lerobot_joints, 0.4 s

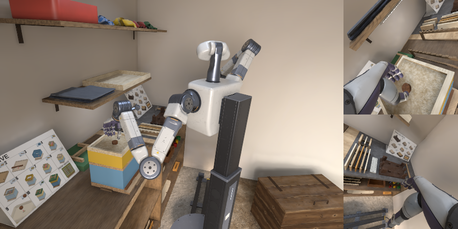R joints 1 140 -38 122 -28 7 155, 412 -470 347, 0 0 -100, 100 0 0, 96, tips 15 -12 123, 21 106 124, 4 106 125, -13 107 122, -28 104 102. L joints -16 41 45 136 59 -98 6, 356 429 294, 0 0 -100, -100 0 0, 41, tips 15 -19 124, 21 -75 125, 4 -75 125, -13 -75 122, -28 -77 109. Torso joints 812. Base. Camera -586 963 835, 65 -67 -36, -70 -71 5
{"right_j1.pos": 1.3, "right_j2.pos": 140.1, "right_j3.pos": -37.6, "right_j4.pos": 122.5, "right_j5.pos": -27.6, "right_j6.pos": 6.9, "right_j7.pos": 154.9, "right_grip.pos": 100, "right_thumb_x.pos": 15.0, "right_thumb_y.pos": -12.0, "right_thumb_z.pos": 123.1, "right_index_x.pos": 21.1, "right_index_y.pos": 105.7, "right_index_z.pos": 124.2, "right_middle_x.pos": 4.0, "right_middle_y.pos": 106.3, "right_middle_z.pos": 125.3, "right_ring_x.pos": -12.5, "right_ring_y.pos": 106.7, "right_ring_z.pos": 121.6, "right_little_x.pos": -28.1, "right_little_y.pos": 104.4, "right_little_z.pos": 102.2, "left_j1.pos": -15.9, "left_j2.pos": 41.0, "left_j3.pos": 45.3, "left_j4.pos": 136.0, "left_j5.pos": 58.6, "left_j6.pos": -97.6, "left_j7.pos": 5.9, "left_grip.pos": 43, "left_thumb_x.pos": 15.4, "left_thumb_y.pos": -18.9, "left_thumb_z.pos": 124.3, "left_index_x.pos": 20.8, "left_index_y.pos": -75.4, "left_index_z.pos": 125.3, "left_middle_x.pos": 3.5, "left_middle_y.pos": -74.7, "left_middle_z.pos": 125.1, "left_ring_x.pos": -12.6, "left_ring_y.pos": -75.4, "left_ring_z.pos": 121.7, "left_little_x.pos": -27.7, "left_little_y.pos": -76.9, "left_little_z.pos": 109.4, "t1.pos": 812.1, "forward.pos": 0.0, "left.pos": 0.0, "turn_left.pos": 0.0}

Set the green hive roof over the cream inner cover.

{"right_j1.pos": 1.2, "right_j2.pos": 140.1, "right_j3.pos": -37.7, "right_j4.pos": 122.5, "right_j5.pos": -27.7, "right_j6.pos": 6.7, "right_j7.pos": 154.9, "right_grip.pos": 100, "right_thumb_x.pos": 14.9, "right_thumb_y.pos": -12.0, "right_thumb_z.pos": 123.1, "right_index_x.pos": 21.1, "right_index_y.pos": 105.6, "right_index_z.pos": 124.2, "right_middle_x.pos": 3.9, "right_middle_y.pos": 106.3, "right_middle_z.pos": 125.3, "right_ring_x.pos": -12.6, "right_ring_y.pos": 106.7, "right_ring_z.pos": 121.6, "right_little_x.pos": -28.1, "right_little_y.pos": 104.3, "right_little_z.pos": 102.2, "left_j1.pos": -15.9, "left_j2.pos": 41.0, "left_j3.pos": 45.3, "left_j4.pos": 136.0, "left_j5.pos": 58.6, "left_j6.pos": -97.6, "left_j7.pos": 5.8, "left_grip.pos": 43, "left_thumb_x.pos": 15.3, "left_thumb_y.pos": -19.1, "left_thumb_z.pos": 124.3, "left_index_x.pos": 20.8, "left_index_y.pos": -75.9, "left_index_z.pos": 125.3, "left_middle_x.pos": 3.6, "left_middle_y.pos": -75.1, "left_middle_z.pos": 125.2, "left_ring_x.pos": -12.6, "left_ring_y.pos": -75.4, "left_ring_z.pos": 121.7, "left_little_x.pos": -27.7, "left_little_y.pos": -76.6, "left_little_z.pos": 109.4, "t1.pos": 817.5, "forward.pos": 0.1, "left.pos": -0.1, "turn_left.pos": 0.0}
